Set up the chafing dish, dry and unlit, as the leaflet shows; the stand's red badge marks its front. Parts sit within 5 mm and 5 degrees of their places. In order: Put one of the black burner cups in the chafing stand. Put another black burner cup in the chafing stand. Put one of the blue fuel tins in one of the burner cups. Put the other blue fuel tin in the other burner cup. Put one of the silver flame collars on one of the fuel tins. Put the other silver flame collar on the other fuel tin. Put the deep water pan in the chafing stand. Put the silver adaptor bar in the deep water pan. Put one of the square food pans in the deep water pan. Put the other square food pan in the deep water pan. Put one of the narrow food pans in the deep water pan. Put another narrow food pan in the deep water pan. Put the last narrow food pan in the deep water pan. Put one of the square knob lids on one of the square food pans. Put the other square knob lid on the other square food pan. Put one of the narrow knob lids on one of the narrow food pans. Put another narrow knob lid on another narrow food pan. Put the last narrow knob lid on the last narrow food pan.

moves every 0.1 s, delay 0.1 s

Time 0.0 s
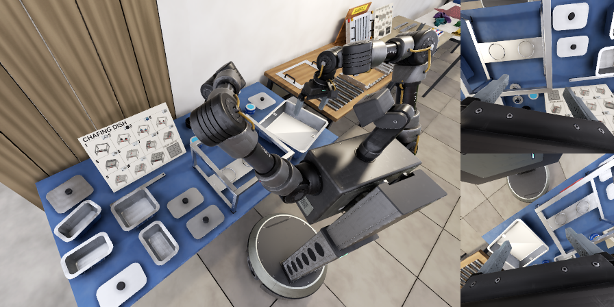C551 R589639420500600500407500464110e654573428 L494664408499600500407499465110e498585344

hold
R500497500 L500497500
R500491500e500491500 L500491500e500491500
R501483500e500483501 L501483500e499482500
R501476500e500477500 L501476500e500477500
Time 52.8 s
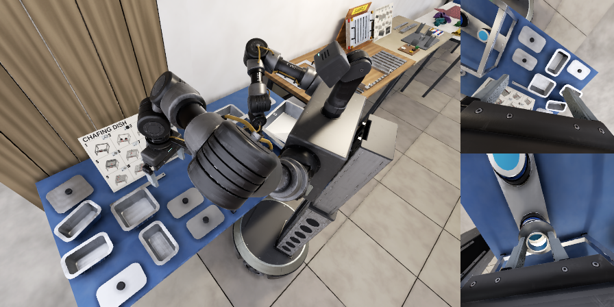C551 R542716432500600501439500580042e537615485 L462641345500600499448499415110e504563297

hold
hold
hold
hold
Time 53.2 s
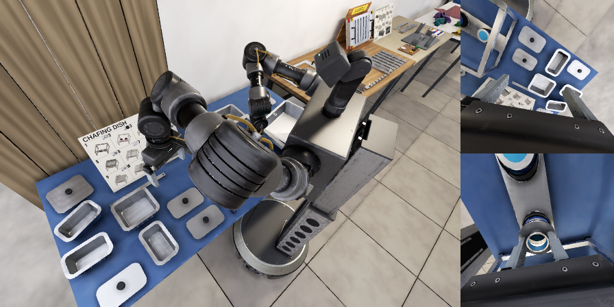C551 R544718432500600500436500577042e536619484 L462641345500600499448499415110e504563297

hold
R501507500501500500500
R501514500
R501515499
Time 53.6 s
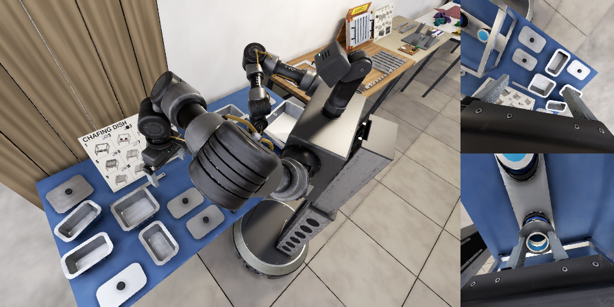C551 R544720431500600500436500577042e535619483 L462641345500600499448499415110e504563297

R500513500
R500510500
R500508500
hold
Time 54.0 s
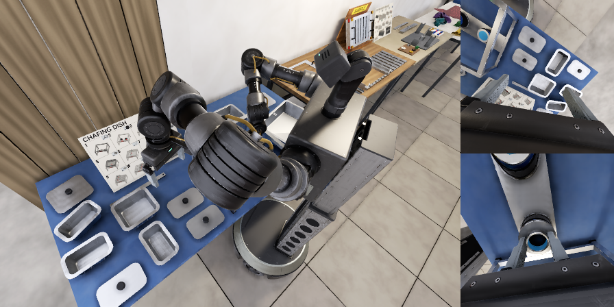C551 R544725431500600500436500577042e534625483 L462641345500600499448499415110e504563297

R501502500
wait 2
R501501500500500500518
R501500500
hold
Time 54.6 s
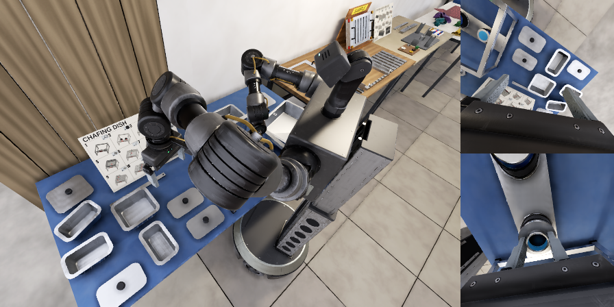C551 R544726431500600500436500577043e534626483 L462641345500600499448499415110e504563297

hold
hold
hold
hold
R499489501
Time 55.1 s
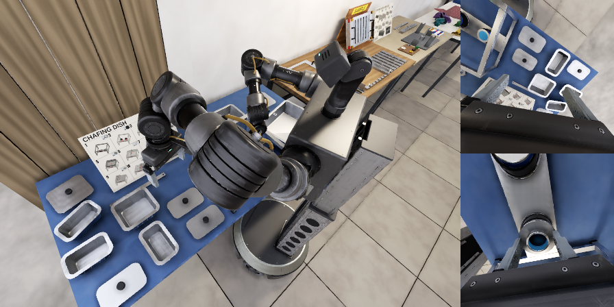C551 R544726431500600500436500577060e534626482 L462641345500600499448499415110e504563297

R498476502500501500510e504473502
R493461506499505501500
R488452511499510502500
R479449520498516503500
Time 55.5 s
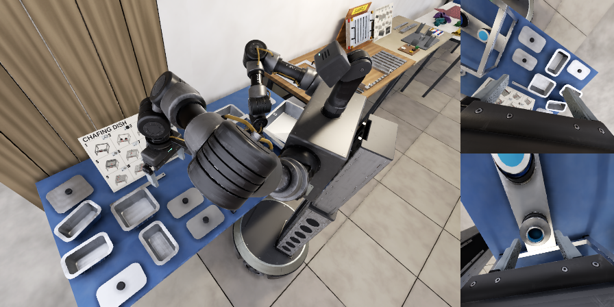C551 R542714433499600500440500580070e536617484 L462641345500600499448499415110e504563297

R471451527498521503500
R464457532498525504500
R460463536498528505500
R456476539498531506500e524487523
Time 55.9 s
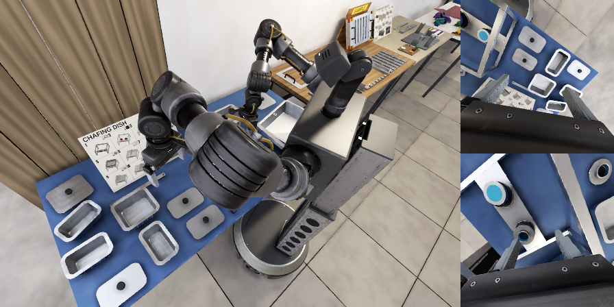C551 R529695444493600498468499595070e548600496 L462641345500600499448499415110e504563297

R453488543499533507500e516496517
R451496545501534507500
R452501545501534507500
R456514542502532507500
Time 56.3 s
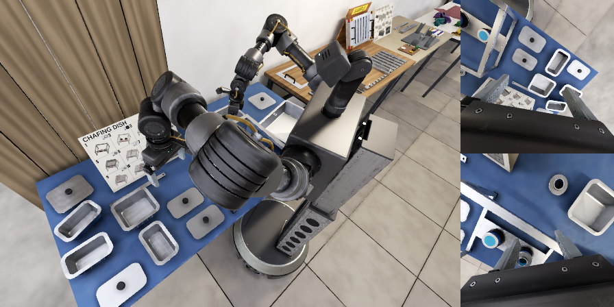C551 R510690462484599502514500599070e555598504 L462641345500600499448499415110e504563297

R460528539503529506500
R467543533503524505500
R472551528503520505500e483537495
R475556525503518504500
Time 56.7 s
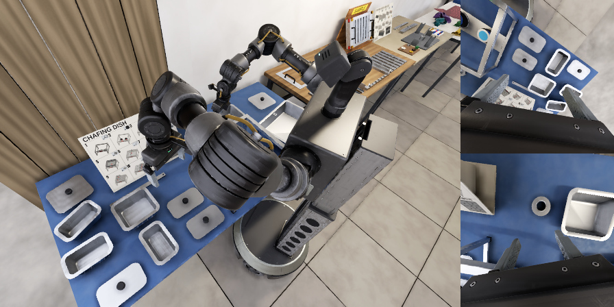C551 R495702477480597512551500586070e551608505 L462641345500600499448499415110e504563297

R475555524503518504500
R477553522503517503500
R480547520503515503500
R485536515502511503500
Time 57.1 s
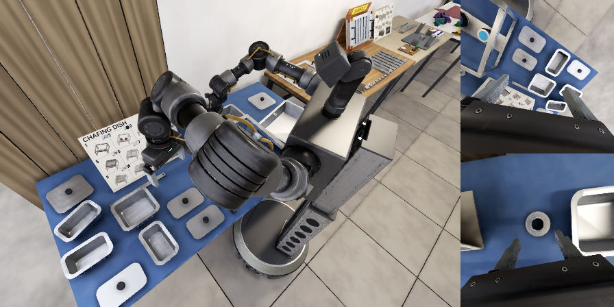C551 R484724487480596521571499570070e544625501 L462641345500600499448499415110e504563297

R490524509502507502500
R495512504
hold
hold
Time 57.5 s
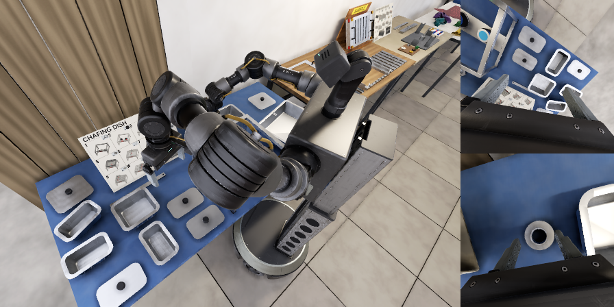C551 R481732491481595524577500564070e541635497 L462641345500600499448499415110e504563297

R501501499500500500500
hold
hold
hold
R500511501
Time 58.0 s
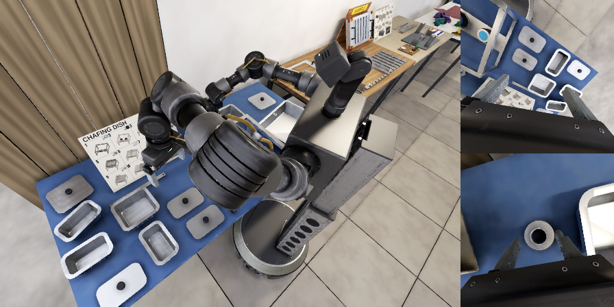C551 R481733490481595524577500564070e541635497 L462641345500600499448499415110e504563297

R500521502500500500460
R500525502500500500460
R499520501500500501460
R500512500500500501462
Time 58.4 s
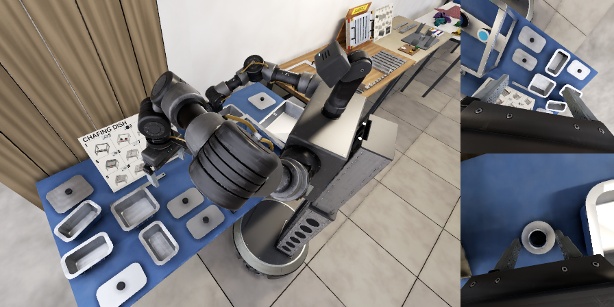C551 R481739491481595524577500563064e541640496 L462641345500600499448499415110e504563297

hold
hold
hold
hold
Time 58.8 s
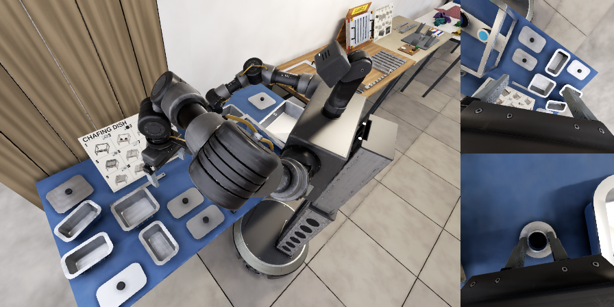C551 R481742491480595524577500563042e541642496 L462641345500600499448499415110e504563297

R500490500
R500479500
R500468500e500475504
R501463499e502471504
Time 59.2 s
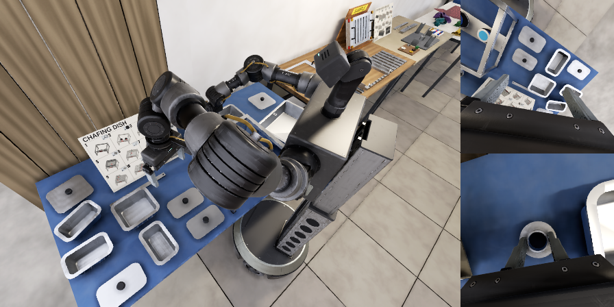C551 R481737491480595524577500564042e541639497 L462641345500600499448499415110e504563297

R500467500e503475504
R500476500
R500490500
R500496501
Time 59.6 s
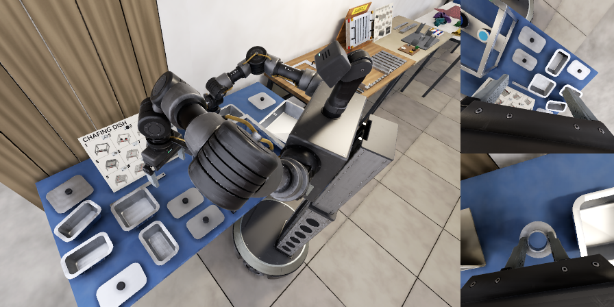C551 R481725491480595524577500563042e542630498 L462641345500600499448499415110e504563297

hold
hold
R502489493500497500500
R505478485500493500500
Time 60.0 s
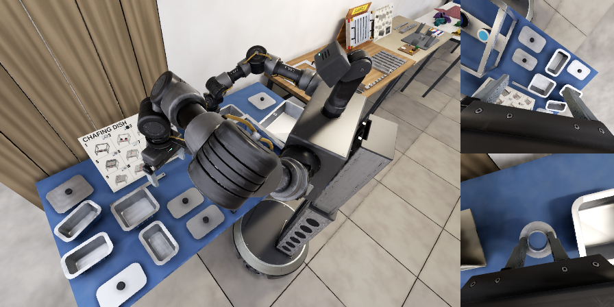C551 R481725491480595524577500564042e542629498 L462641345500600499448499415110e504563297

R508463476500488500500
R511454470500484499500
R512446466500481499500
R513445463500480499500e510455496
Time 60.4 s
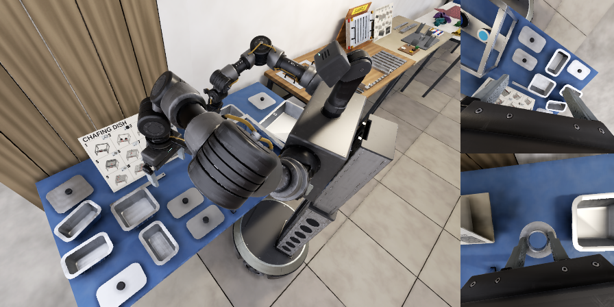C551 R484709480476595520564500577042e544618499 L462641345500600499448499415110e504563297

R514448459500478500500
R516454454500476499500
R520468445499471499500
R522484438499468499500
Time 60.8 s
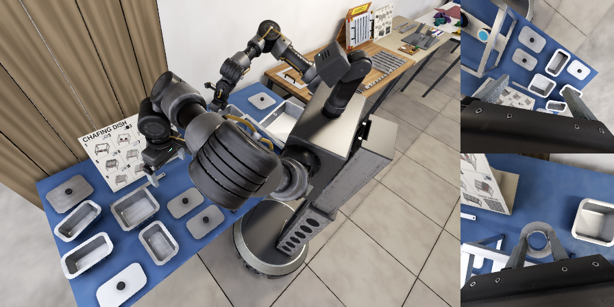C551 R490688463471595512535500594042e548601497 L462641345500600499448499415110e504563297

R524495434500466500500
R524501433500465500500e489495479
R524513436500466499500e485504477
R522525440499468499500e481516476
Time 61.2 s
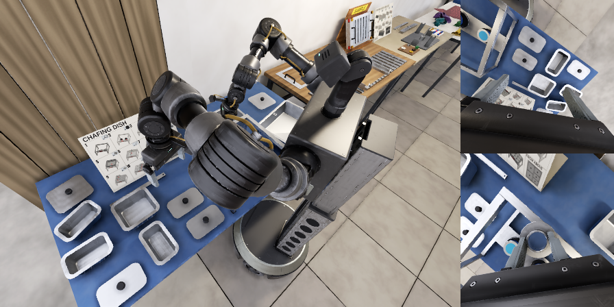C551 R500687436469595497488499599042e546597490 L462641345500600499448499415110e504563297

R520540448499472499500
R517549456499476500500
R515551462499480500500
R514546466499482500500
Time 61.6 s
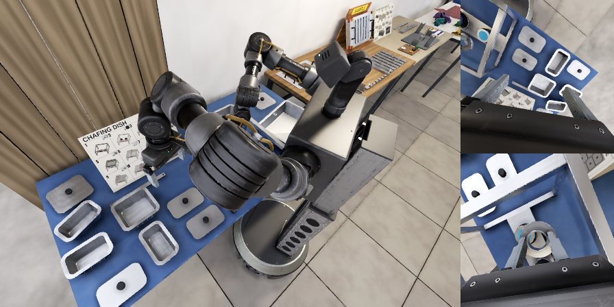C551 R508704416473595485452500588042e537607481 L462641345500600499448499415110e504563297

R511535474500486500500
R508523482500491501500
R504511491
R501503498500499500500
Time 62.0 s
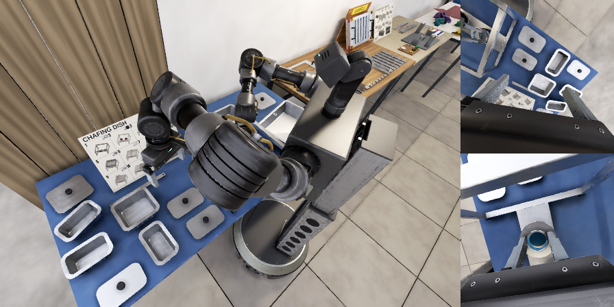C551 R512717406476595481437500578042e532621473 L462641345500600499448499415110e504563297

hold
hold
hold
R501507500
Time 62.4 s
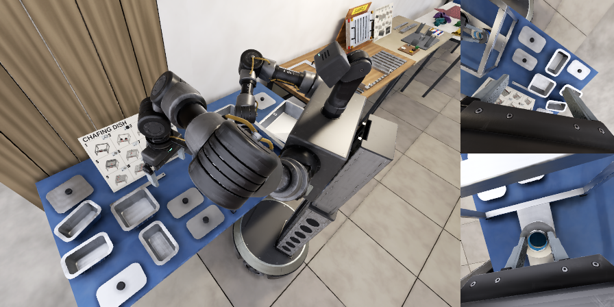C551 R512717406476595481437500578042e531622473 L462641345500600499448499415110e504563297

R502514500
R502516500
R500513501
R500511500
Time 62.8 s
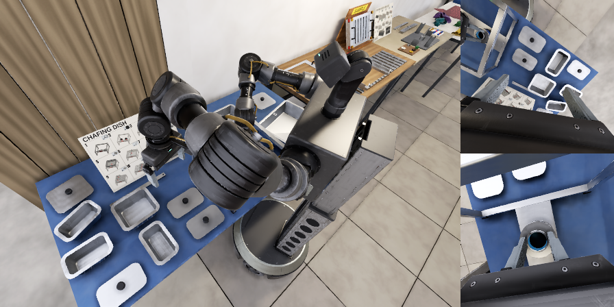C551 R513722406476595481437500578042e531626473 L462641345500600499448499415110e504563297

R500508500e500505501
Re500501500
R501503501
hold
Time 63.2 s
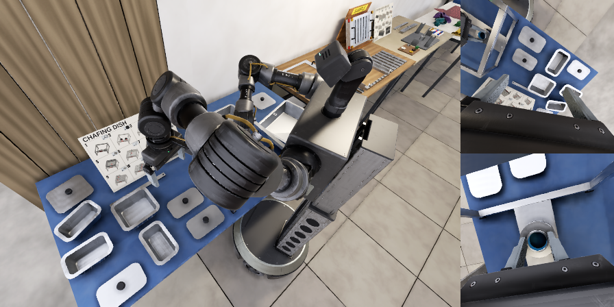C551 R513724405476595480437500578042e531628473 L462641345500600499448499415110e504563297

hold
R501501501500499500518
R501500501
R500499500
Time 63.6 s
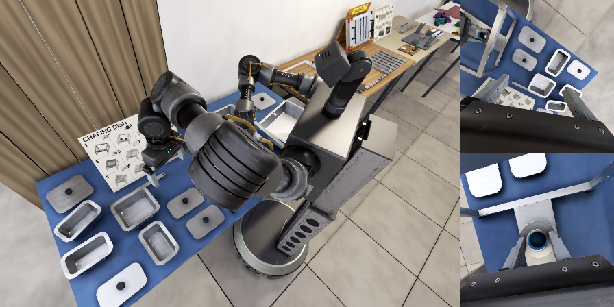C551 R513725406476595480436500577054e531628473 L462641345500600499448499415110e504563297

hold
hold
hold
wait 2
R500488501
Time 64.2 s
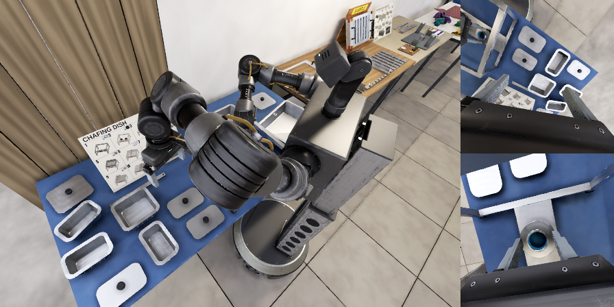C551 R513724406476595480436500577060e531628473 L462641345500600499448499415110e504563297

R499475503
R495459508
R492449513e512456514
R488445517e516453517
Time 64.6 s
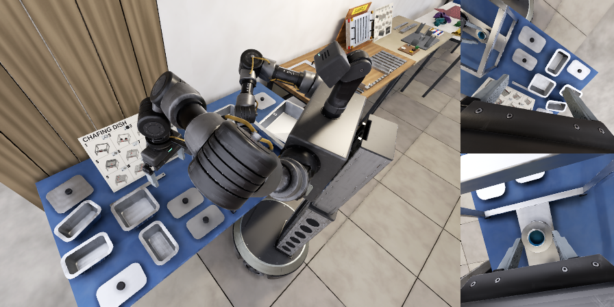C551 R512715407476595480436500577060e532620475 L462641345500600499448499415110e504563297

R489449518
R491461514
R494473509
R497487504
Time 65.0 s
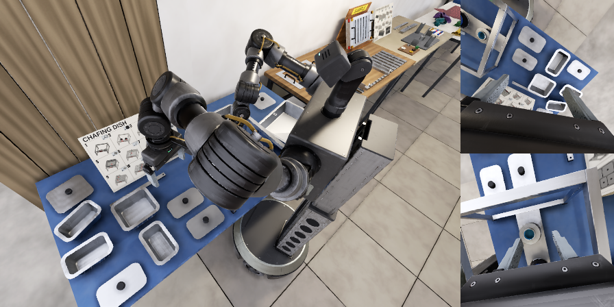C551 R508695414476595480436500577060e539603482 L462641345500600499448499415110e504563297

R499496501
hold
hold
hold
B500500496
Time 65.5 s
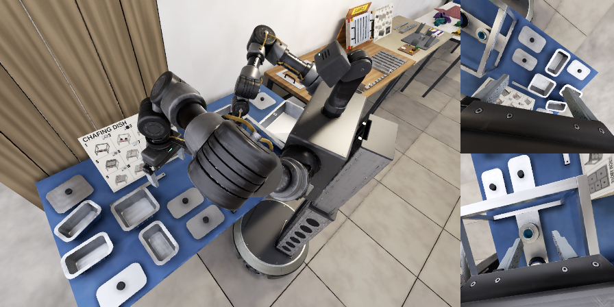C551 R507691415476595480436500577060e540601483 L462641345500600499448499415110e504563297

B499500490
B498500482
B497500474
L501499502 B497500467
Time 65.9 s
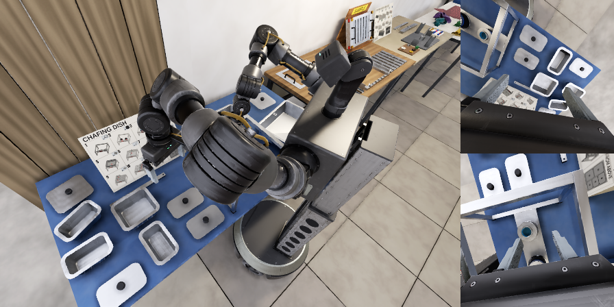C551 R508691418475595481439500579060e543601484 L461641350500600499445499417110e502563300

R501500502 B497500461
B496500454
B495500447
R501499500500501500500 L500500501 B494500441
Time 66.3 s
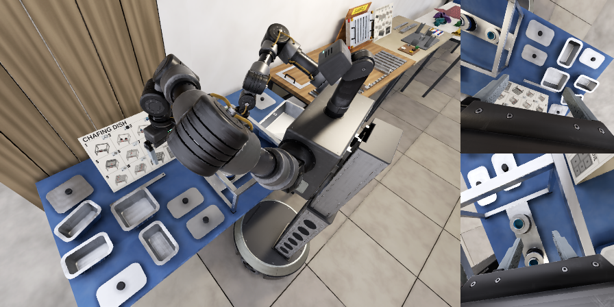C551 R514691428473595484449500586060e556601489 L459641367500600499435499424110e495563311

R501499500 B494500436
B494500432
B493500428
B492501423
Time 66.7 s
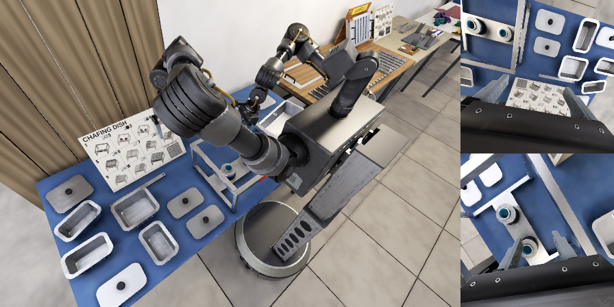C551 R527691443471595490467500594060e578601495 L461641393500600499422499438110e485563331

R501500500 L501500500 B492501419
B493501418
B492501416
B492501415
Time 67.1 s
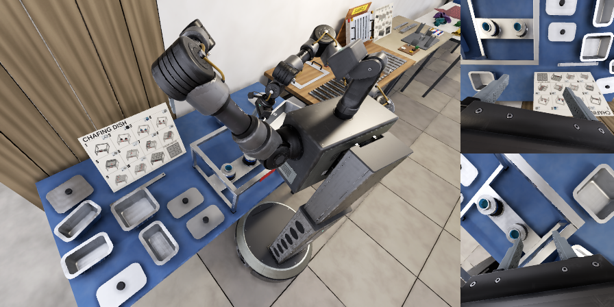C551 R546691457469595497490500600060e607601495 L470641424499600499409499458110e479563357

B492501412
B492501414
L501499500 B491501414
B492501415
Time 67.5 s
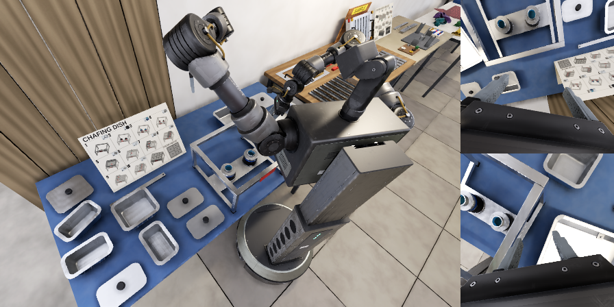C551 R569691467469595505516500599060e638601488 L488641454499600500402499482110e479563387

B493501418
B493501421
B492501422
B493501427
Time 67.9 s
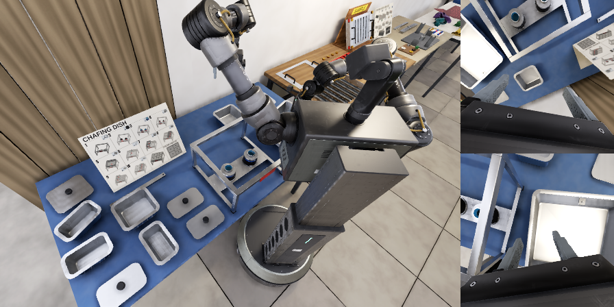C551 R593691470471595512539500592060e666601474 L511641478499600500400499507110e487563415

B494501432
B494501436
L499500500 B494500441
B495500447
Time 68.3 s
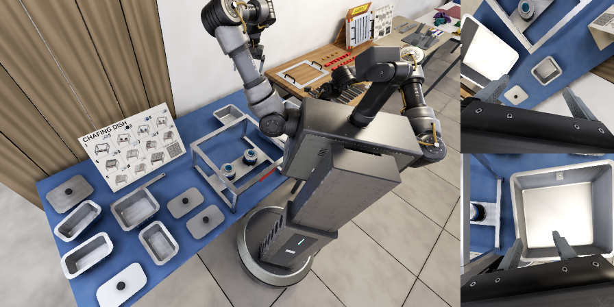C551 R613691469474595518557500582060e685601458 L534641492499600500403499526110e498563436

L499500499 B496500454
B497500460
R499500500 B497500466
L499500500 B498500474
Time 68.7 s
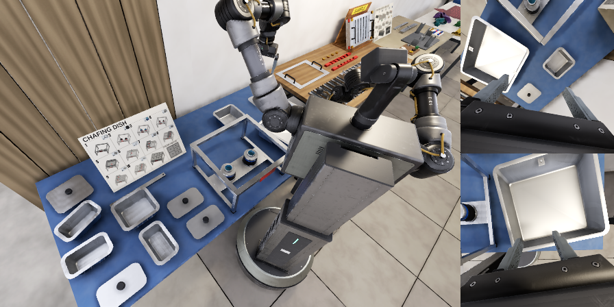C551 R625691465477595521567500574060e696601444 L550641499499600500408499538110e508563449

B498500482
B499500489
R499500500 L499500499
hold
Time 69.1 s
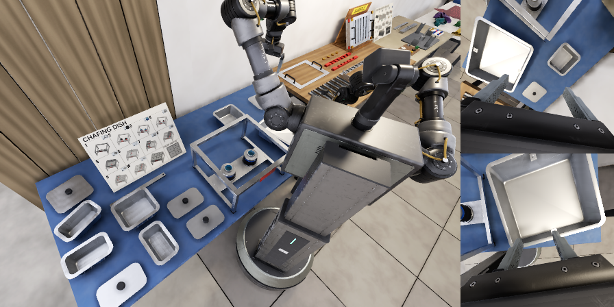C551 R630691464478595522570500571060e700601438 L556641501499600500410499543110e512563454

L499500500
hold
hold
hold
hold
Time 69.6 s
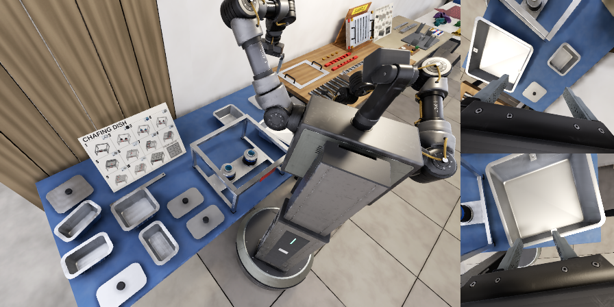C551 R630691464478595522570500571060e700601438 L555641501499600500410499543110e512563454

L498500500
L495499500501500499500
L491498500501499497500
L488498500501499496500
L485499499502499496500
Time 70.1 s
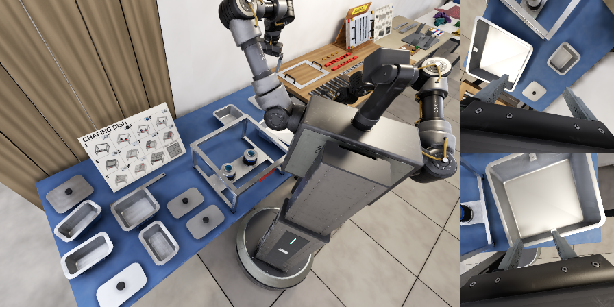C551 R630691464478595522570500571060e700601438 L554641501501600501409500543110e510564452

L483500499502499495500e479509488
L481501499502499494500e476511486
L480502498503499493500
L480504498503499493500
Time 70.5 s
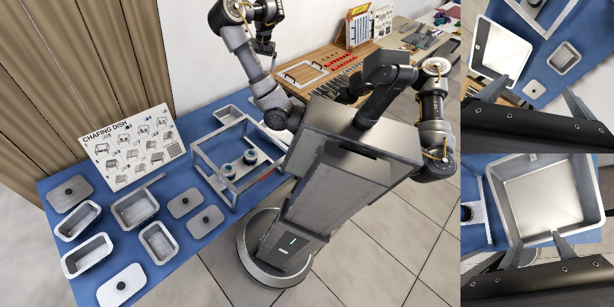C551 R630691464478595522570500571060e700601438 L546641501508600504409506541110e501568448

L480507497503500492500
L482509498503501491500e470526487
L485512497502502490500e470530487
L489515497502503490500e471535490
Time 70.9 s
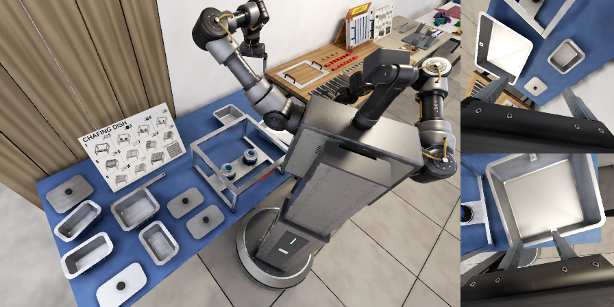C551 R630691464478595522570500571060e700601438 L538643500520598508410515542110e487578442

L494518497503504489500e472541494
L499520498503506489500
L505522500503508488500
L511525501503510488500e482551507
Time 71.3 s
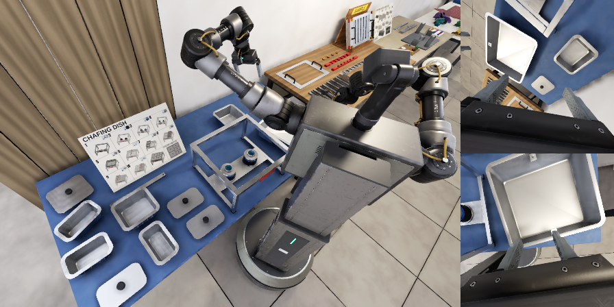C551 R630691464478595522570500571060e700601438 L535650499536593510416527548110e476594439

L517527502503511488500e488552512
L523530503503513489500e494551518
L529530504503515490500e500548524
L535530504503517490500e507544529
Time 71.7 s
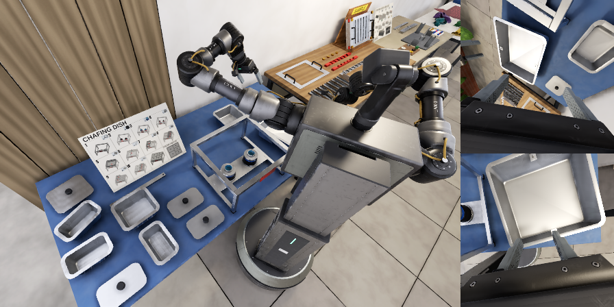C551 R629691464478595522570500571060e700601438 L541662500553584506431539561110e470615444

L542528504504519491500e513540533
L546526502505521493500e519535536
L549525500505522495500e524529539
L550522499506523496500e528520542
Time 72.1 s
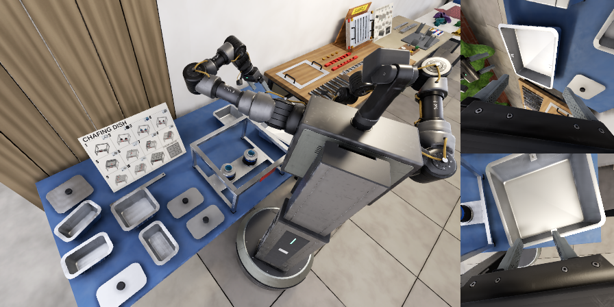C551 R629691464478595522570500571060e700601438 L557674501564577495456542579110e475633457

L548519498507523498500e531510540
L545517496508523500500e534505540
L542515495509523502500e536496537
L538514495509523503500e537488535
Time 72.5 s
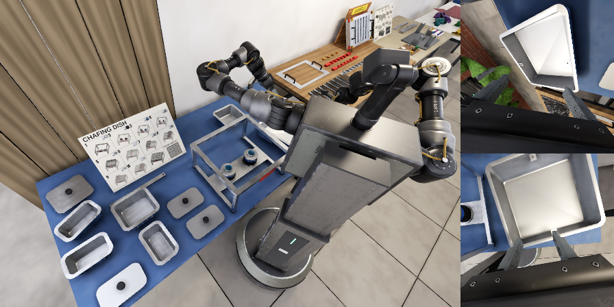C551 R630691464478595522570500571060e700601438 L577683501562576480487535593110e488638474

L533511497510523505500e539483533
L526509499511522506500e537478528
L521507501512521507500e538473523
L515505503513520508500e535471519
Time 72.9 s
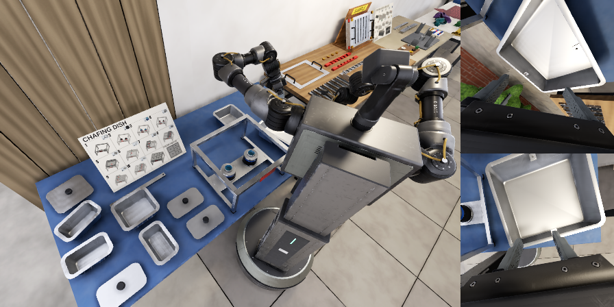C551 R630691464478595522570500571060e700601438 L591688500549583472517522596110e504632488

L509504505513518509500e533469514
L505501509512516510500e533466511
L501499511512515510500e530465507
L497497513511514510500e525465503
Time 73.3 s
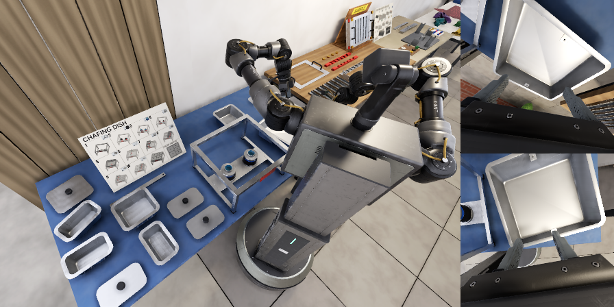C551 R630691464478595522570500571060e700601438 L596689502531592477540509591110e518619494

L494495514511512510500e522467500
L492493515510510509500e521470498
L491492514509509509500e518472497
L491492514508507508500e516475496
